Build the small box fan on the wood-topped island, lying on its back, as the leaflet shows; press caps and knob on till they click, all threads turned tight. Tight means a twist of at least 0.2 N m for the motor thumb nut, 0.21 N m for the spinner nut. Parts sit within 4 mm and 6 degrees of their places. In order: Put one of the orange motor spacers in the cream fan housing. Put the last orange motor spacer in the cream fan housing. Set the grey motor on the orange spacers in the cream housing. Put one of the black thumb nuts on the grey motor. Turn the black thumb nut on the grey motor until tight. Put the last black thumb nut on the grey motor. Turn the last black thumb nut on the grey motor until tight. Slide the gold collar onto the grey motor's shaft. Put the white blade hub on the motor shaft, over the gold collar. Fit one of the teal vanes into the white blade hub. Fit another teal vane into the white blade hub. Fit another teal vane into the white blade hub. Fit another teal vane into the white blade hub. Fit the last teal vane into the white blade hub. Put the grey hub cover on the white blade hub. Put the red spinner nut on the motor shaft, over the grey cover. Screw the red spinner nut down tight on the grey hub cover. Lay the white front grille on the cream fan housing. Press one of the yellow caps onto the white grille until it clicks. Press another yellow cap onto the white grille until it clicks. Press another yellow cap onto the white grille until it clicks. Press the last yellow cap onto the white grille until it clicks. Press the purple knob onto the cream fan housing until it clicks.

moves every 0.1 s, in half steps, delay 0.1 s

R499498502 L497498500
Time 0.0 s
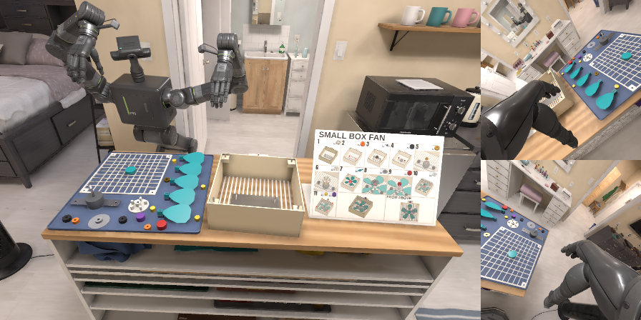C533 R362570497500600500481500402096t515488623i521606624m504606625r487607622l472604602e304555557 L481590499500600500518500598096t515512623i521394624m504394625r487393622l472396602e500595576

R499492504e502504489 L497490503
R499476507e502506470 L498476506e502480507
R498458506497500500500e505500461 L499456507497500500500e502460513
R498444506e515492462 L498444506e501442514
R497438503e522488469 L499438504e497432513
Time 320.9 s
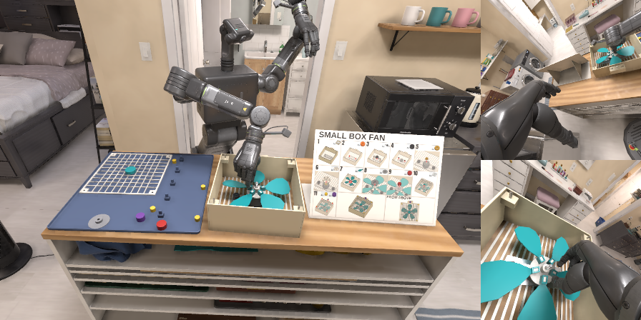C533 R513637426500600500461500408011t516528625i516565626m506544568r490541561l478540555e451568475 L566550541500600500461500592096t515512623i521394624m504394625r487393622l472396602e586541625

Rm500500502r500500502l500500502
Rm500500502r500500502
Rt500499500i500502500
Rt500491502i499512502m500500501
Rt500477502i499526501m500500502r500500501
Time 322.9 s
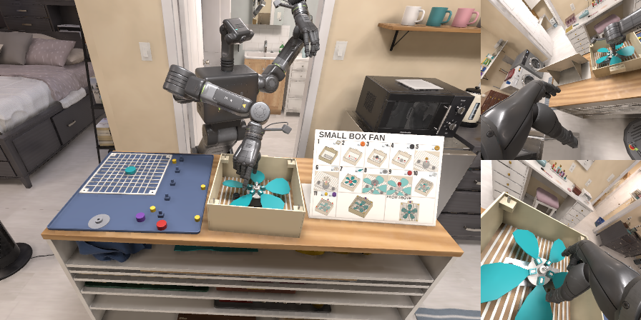C533 R512631425500600500460500408051t515502624i515592626m507544574r490540566l478539560e449566475 L566550541500600500461500592096t515512623i521394624m504394625r487393622l472396602e586541625

R418460481500508500500t501511487i500491490e434472506
R391464473500512500500t501511485i501488483e414480504
R372476470500514500500t501510489i501490485e403490505
R363486468500516500500t501511494i501491492
R360498468500516500500t500504499i500500499e393520504
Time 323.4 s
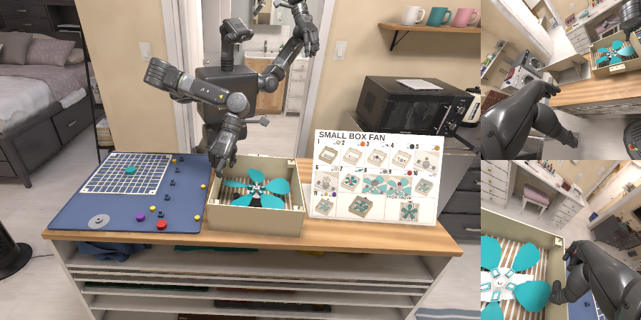C533 R486624419500600500452500412025t516519607i516576608m507544574r490540566l478539560e428562477 L566550541500600500461500592096t515512623i521394624m504394625r487393622l472396602e586541625

R363508468502516501500t500504499i500496499m500500499r500500499l501500499
R363520468502516501500i500495500m499500500r500501500l501500500
R366528468500516500500e410546509
R366532468500516500500
R366534468500514500500t500499500
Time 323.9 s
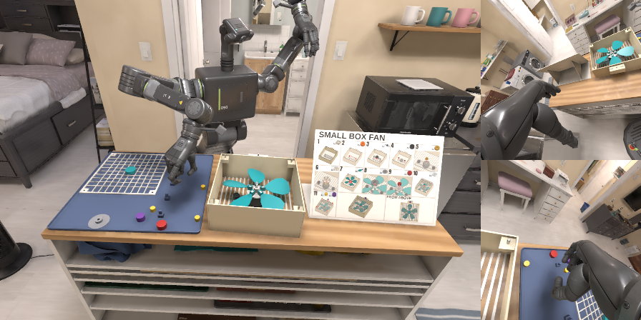C533 R453629412501600500440501420018t516523606i517570608m506544574r490541566l479539560e405572479 L566550541500600500461500592096t515512623i521394624m504394625r487393622l472396602e586541625

R369532467499514502500t501503499i501495498m501500499r500500498l500500499e426550520
R369534470499516502500t501500500i500499500m501500500r500499500l499500500
R368534469500516500500t500501500i500498500l500500499
R366532468500516500500i500502501r500500501l500500501
R369532467500514500500e462526520
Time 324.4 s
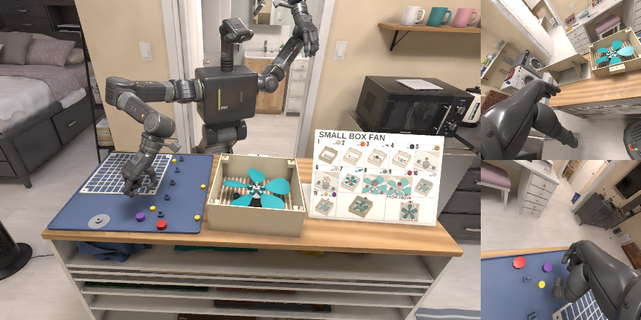C533 R421637405501600500431501428016t517524606i517568608m507544574r490540566l479539559e389582485 L566550541500600500461500592096t515512623i521394624m504394625r487393622l472396602e586541625

R372532470499514502500e469522518
R385530473499514502500e475526513
R399528475499512502500e481530510
R426530481499508502500e489526504
R450538488499506502500
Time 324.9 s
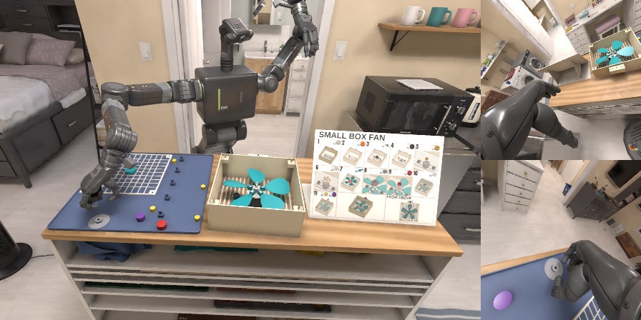C533 R394645398500600500424500435017t517525606i517569608m507544574r490540566l478539560e384588488 L565550541500600500461500592096t515512623i521394624m504394625r487393622l472396602e586541625

R474540493
R491534498
R500520500
hold
hold
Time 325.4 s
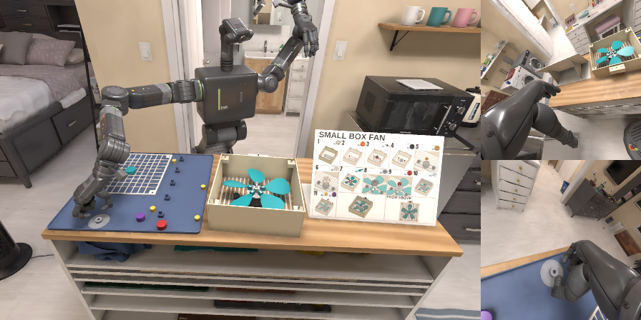C533 R390652398500600500423500436017t517525606i517569608m507544574r490540566l478539560e384591488 L565550541500600500461500592096t515512623i521394624m504394625r487393622l472396602e586541625

hold
hold
hold
R506496500
R507496501
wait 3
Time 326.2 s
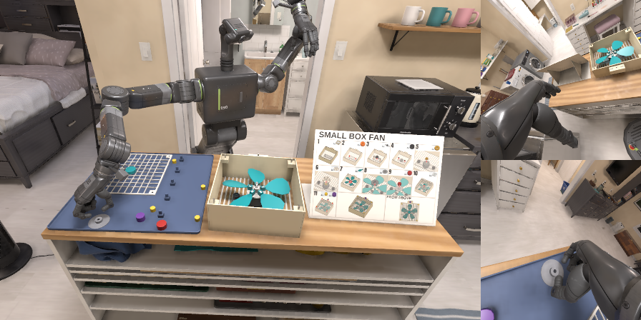C533 R391652398500600500423500436017t517525606i517569608m507544574r490540566l478539560e384591488 L565550541500600500461500592096t515512623i521394624m504394625r487393622l472396602e586541625

R500506500
R500516500
R500524500500502500500
R500526500
R500524500
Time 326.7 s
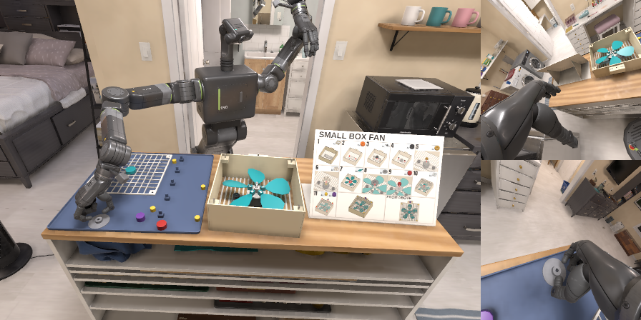C533 R391655398500600500423500437017t517525606i517569608m507544574r490540566l478539560e384592487 L565550541500600500461500592096t515512623i521394624m504394625r487393622l472396602e586541625

R503520500
R503510500
hold
hold
hold
Rt500502501i500497500
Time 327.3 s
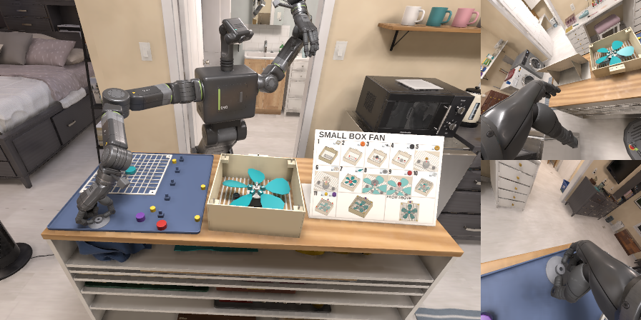C533 R391659398500600500422500437017t517525606i517569608m507544574r490540566l478539560e384593487 L565550541500600500461500592096t515512623i521394624m504394625r487393622l472396602e586541625

Rt501505500i501495500
Ri501495500
Ri500495500
Rt500502500i500495500
Ri500495500
Rt499499500i500499499l500500499
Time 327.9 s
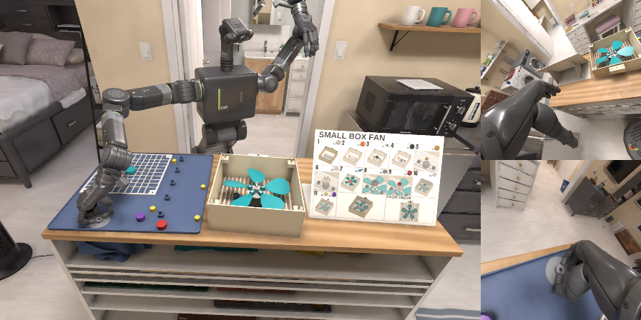C533 R391659398500600500422500437008t518530606i518562608m507544574r490540566l478539560e384593487 L565550541500600500461500592096t515512623i521394624m504394625r487393622l472396602e586541625

Rt500501499i501497498m500500499r500500498l500500498
Rt501503498i501496497m500500497r500500497l501500497
Rt500502499i500497499r500500497
Rt500504499i500495499m500500497r500500497l501501497
Rt501504498i501495498m500500497r500500497
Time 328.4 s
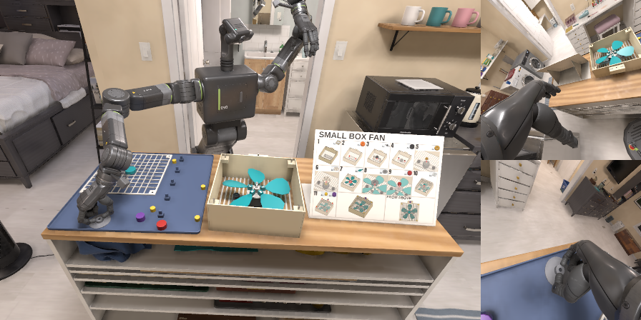C533 R391659398500600500422500437008t518530606i518561608m507544571r490540563l479539557e384593487 L566550541500600500461500592096t515512623i521394624m504394625r487393622l472396602e586541625

Rt501505498i501494498m500500497r500500497l500500498
Rt500506497i501493497m500500497r500500497l500500498
hold
Rm500500497r500501497l500501498
R503492500
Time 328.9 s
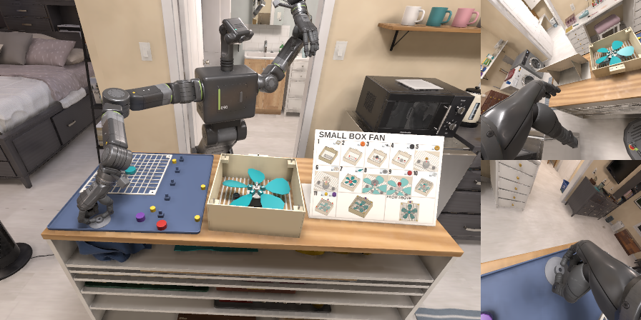C533 R391659398500600500422500437007t517530607i518561608m507544567r490540559l479540554e384593487 L566550541500600500461500592096t515512623i521394624m504394625r487393622l472396602e586541625

R506478500t501506497m500500497l500501498
R517456502500496500500m500501498r500501499
R532434506500494500500
R560428513500490500500e502472504
R593436521500486500500m500500499r499501499l500501499e510468498
